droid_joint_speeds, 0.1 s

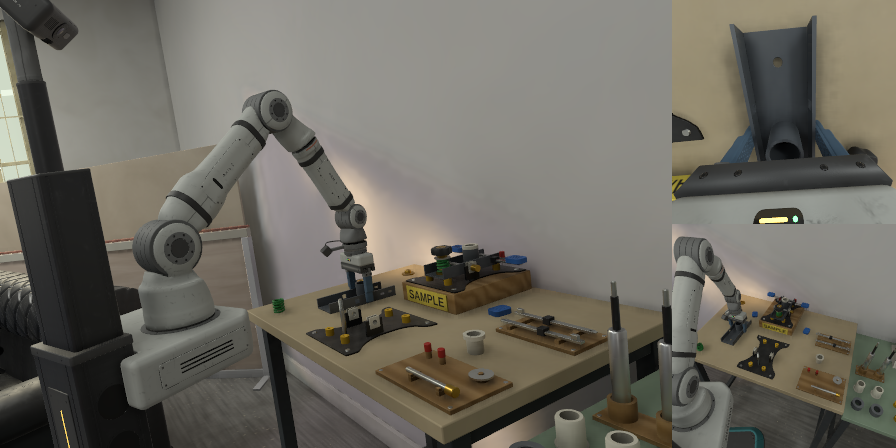R joints 9 44 105 0 31 14, 583 -86 16, 0 0 -100, 40 91 0, 78. Torso joints 544. Base. Camera -552 -961 417, 77 63 -13, 61 -78 -14

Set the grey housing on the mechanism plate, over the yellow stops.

[0.01, -0.13, 0.05, 0.00, 0.08, -0.01, 0.38, 0.000, 0.000, 0.000, 0.00]
